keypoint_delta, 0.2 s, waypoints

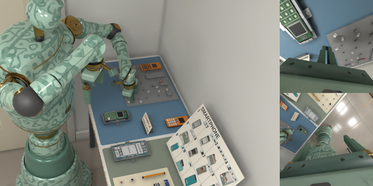R -105 955 998, -1 100 0, -31 0 -95, 110. L 59 1399 1401, 17 98 9, 34 -14 93, 7. Base. Camera 1465, 5 69 72, 100 -7 0

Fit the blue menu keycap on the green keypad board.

R500500500 L475500481512500484493501496 B500500500
